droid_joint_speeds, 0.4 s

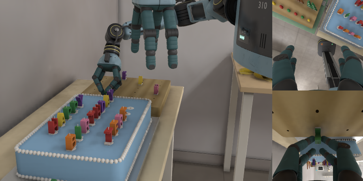R joints 31 79 -45 95 -68 59 24, 474 -343 932, 24 54 -81, -92 40 0, 11, tips 19 -13 132, 19 15 131, -19 12 131, -19 -13 131. L joints 130 50 -109 100 -64 98 -43, 451 224 1185, 0 0 -100, 0 -100 0, 112, tips 19 66 131, 19 -66 131, -19 -66 131, -19 66 131. Torso joints 746. Base. Camera 603 815 1314, -19 -93 -31, -98 20 1

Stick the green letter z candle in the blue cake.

[0.06, 0.09, 0.06, 0.09, 0.04, 0.09, 0.09, 1.00, 0.000, 0.044, -0.027, 0.000, -0.064, -0.040, 0.000, -0.065, -0.040, 0.000, 0.061, -0.039, 0.00, 0.00, 0.00, 0.00, 0.00, 0.00, 0.00, 0.00, 0.000, 0.000, 0.000, 0.000, 0.000, 0.000, 0.000, 0.000, 0.000, 0.000, 0.000, 0.000, 0.000, 0.000, 0.000, 0.000]
